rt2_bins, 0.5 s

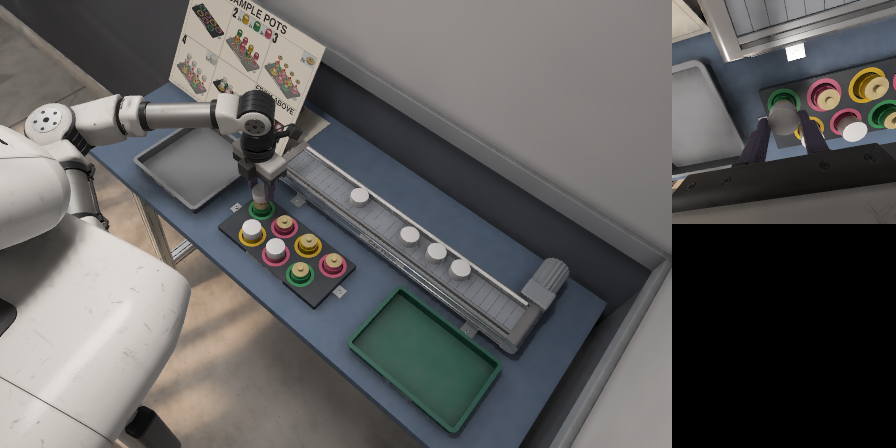R 651 -35 89, 0 0 -100, -29 -96 0, 40. Base. Camera 39 -418 1004, 54 18 -82, 42 -91 8

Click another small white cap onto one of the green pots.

0 127 129 120 128 127 128 186 128 128 128
